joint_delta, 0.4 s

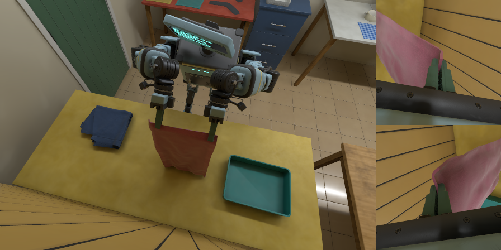R joints 149 12 -83 56 77 -87 -47, 676 -101 530, 71 0 -71, -71 0 -71, 3. L joints 150 12 -86 56 80 -85 -46, 677 102 526, 70 1 -71, 71 0 70, 3. Torso joints 408. Base. Camera 962 65 1126, -46 -9 -88, -23 97 3

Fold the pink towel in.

R488541506602508472557497 L490543506604506476560497 B500500500
